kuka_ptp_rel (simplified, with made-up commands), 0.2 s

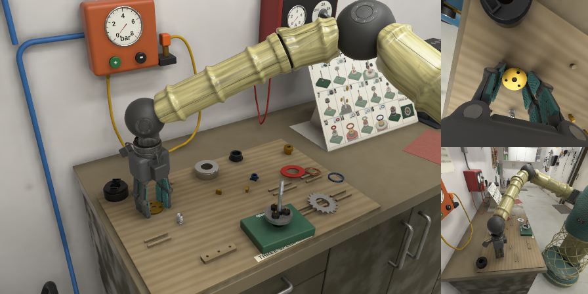R joints 115 19 48 79 -58 -65 55, 873 -75 27, 0 0 -100, -19 -98 0, 45. Torso joints 591. Camera 251 449 654, 53 -68 -51, -78 -62 1

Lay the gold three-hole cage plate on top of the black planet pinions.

PTP_REL {A1 0.00, A2 -0.01, A3 -0.03, A4 0.00, A5 0.00, A6 0.05, A7 -0.01}
GRIP(35.6)
